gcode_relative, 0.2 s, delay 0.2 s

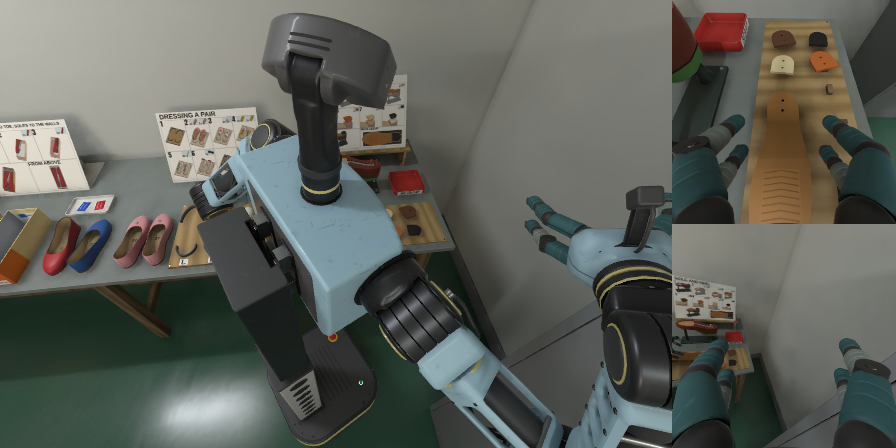R 296 -277 677, 80 53 -29, 60 -72 34, 112, tips 19 -66 131, 19 66 131, -19 66 131, -19 -66 131. L 315 350 96, 63 -30 -71, -43 -90 0, 80, tips 19 48 131, 19 -49 131, -19 -48 131, -19 48 131. Base. Camera -118 -312 975, 33 53 -78, 84 -54 0

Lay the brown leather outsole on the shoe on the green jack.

T2 G91 G1 X0.6 Y0.0 Z-0.3 A0.0 B0.0 C0.0 S80.5
